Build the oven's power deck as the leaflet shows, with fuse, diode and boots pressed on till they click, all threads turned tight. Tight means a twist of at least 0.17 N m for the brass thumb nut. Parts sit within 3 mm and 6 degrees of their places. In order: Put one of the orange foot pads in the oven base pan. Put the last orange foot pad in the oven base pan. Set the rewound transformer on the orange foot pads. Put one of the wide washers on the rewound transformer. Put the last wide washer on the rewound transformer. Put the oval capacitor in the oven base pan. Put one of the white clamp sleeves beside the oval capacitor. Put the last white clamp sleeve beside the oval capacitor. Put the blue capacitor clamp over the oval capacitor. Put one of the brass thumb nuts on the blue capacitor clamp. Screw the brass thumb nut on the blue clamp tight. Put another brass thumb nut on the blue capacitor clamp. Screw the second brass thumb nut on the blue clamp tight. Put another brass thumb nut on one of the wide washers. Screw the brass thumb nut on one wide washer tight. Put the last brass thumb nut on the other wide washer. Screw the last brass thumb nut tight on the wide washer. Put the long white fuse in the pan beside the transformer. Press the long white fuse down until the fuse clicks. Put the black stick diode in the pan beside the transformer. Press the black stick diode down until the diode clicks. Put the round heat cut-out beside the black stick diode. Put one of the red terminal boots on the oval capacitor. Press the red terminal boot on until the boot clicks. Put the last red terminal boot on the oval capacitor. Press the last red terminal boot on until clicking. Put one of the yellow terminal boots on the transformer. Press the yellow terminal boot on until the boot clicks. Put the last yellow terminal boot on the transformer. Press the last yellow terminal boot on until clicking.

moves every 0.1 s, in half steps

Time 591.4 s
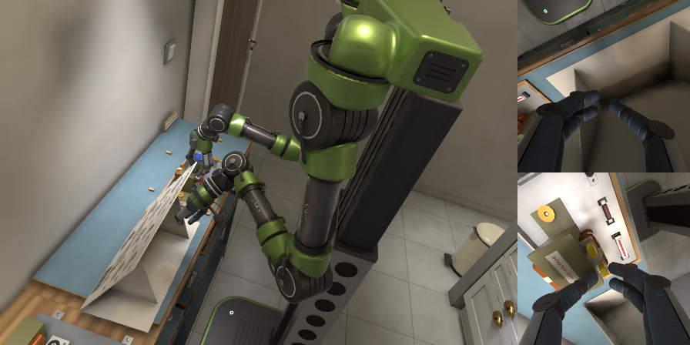C538 R491727511505597477581483444013t500484645i512514647m488514647e587675498 L489715439467594509435484425013t500516645i512486647m488486646e561673373

R502492500
R502488500498498498500
R504484500502502498500
R514488492518516500500t500502500
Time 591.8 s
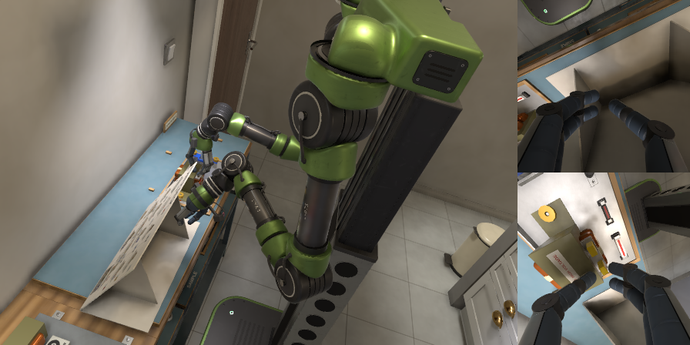C538 R491726511505597477581482444015t500481647i512514647m488514647e587675498 L489715439467594509435484425013t500516645i512486647m488486646e561673373

R524492484536532504500t500503499
R528496482542536506500
R524498484536532506500
R514500490522520504500
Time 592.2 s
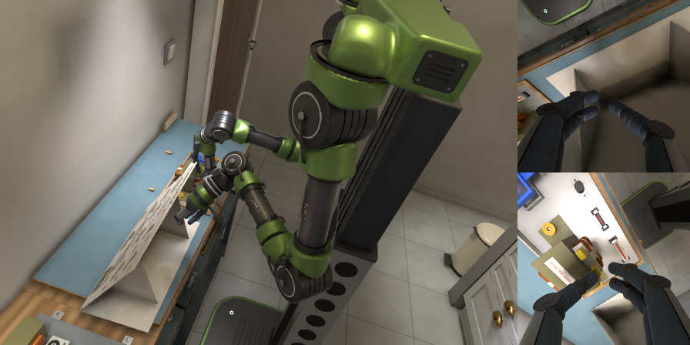C538 R494725510501600495571495430013t500484646i512514647m488514647e592675500 L489715439467594509435484425013t500516645i512486647m488486646e561673373

R508506496
R504512498
R504516500t500503499
R506520500
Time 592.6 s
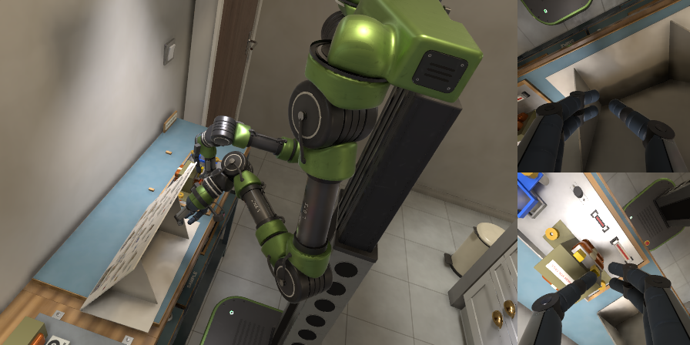C538 R494726509500600500568500427014t500483646i512514647m488514647e593675501 L489715439467594509435484425013t500516645i512486647m488486646e561673373

R506524498500500498500t500503499
R508526498
R508528498t500503500
R510528498
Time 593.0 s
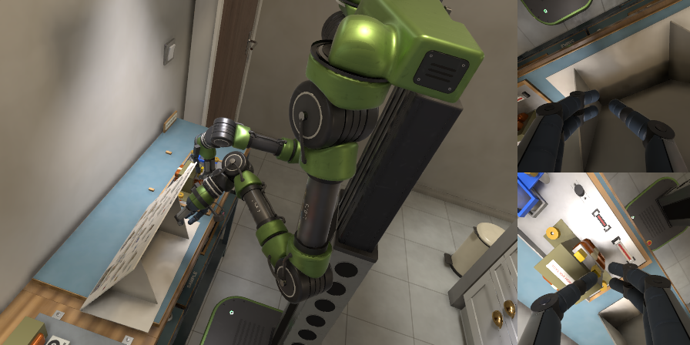C538 R494727510498600501568502427013t500484645i512514647m488514647e592675501 L489715439467594509435484425013t500516645i512486647m488486646e561673373

R510528498
hold
hold
Rt500502502
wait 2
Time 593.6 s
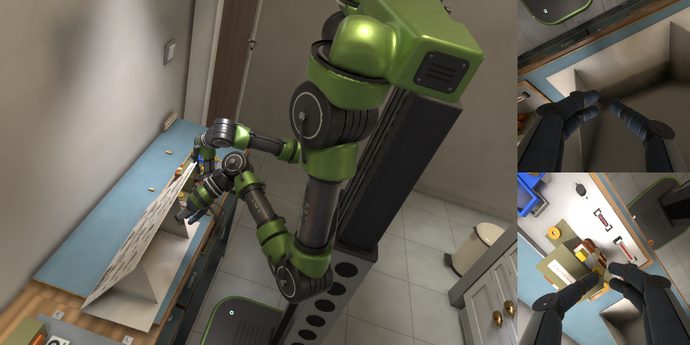C538 R493727510498600502568503427011t500485644i512514647m488514647e592675501 L489715439467594509435484425013t500516645i512486647m488486646e561673373

R512518496t500501503 L502484498t500509500i500491500m500491500
R514510496 L504470492t500517500i500483500m500483500
R512502496 L516460472t500517500i500482500m500482500
R512496496t500501501 L528460450i500488500m500488500
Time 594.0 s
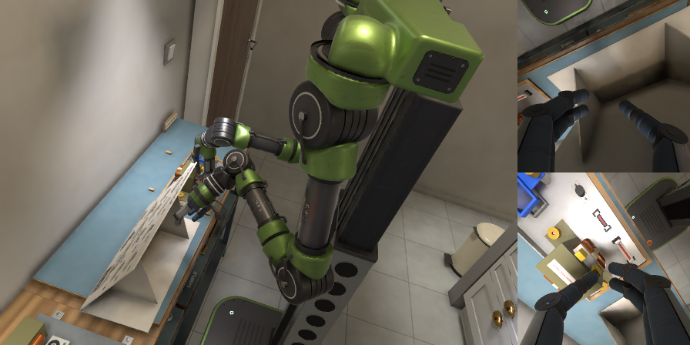C538 R494726510499600501568502427013t500484647i512514647m488514647e593675501 L490711437467594509435484425044t500531645i512470647m488470647e561673372

R510490498 L540470432
R510484498 L544478424
R510472500t500504499 L538488434
R514460502t500503498i500502500m500502500 L530492450
